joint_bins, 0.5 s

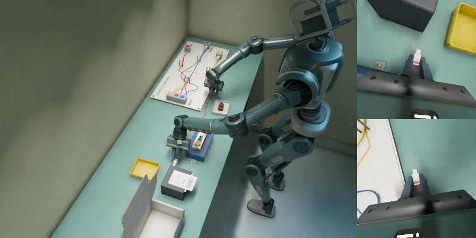R joints 75 -7 -106 52 -107 93 150, 499 -26 815, 3 -45 -89, -100 -6 0, 16. L joints 71 59 -97 69 -117 76 121, 468 551 816, -8 45 -89, 98 19 1, 18. Torso joints 416. Base. Camera 20 1389 2106, 32 -61 -72, -89 -46 0

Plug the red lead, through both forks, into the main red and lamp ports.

132 131 130 135 130 132 130 0 132 131 129 133 128 133 128 0 128 128 128 128
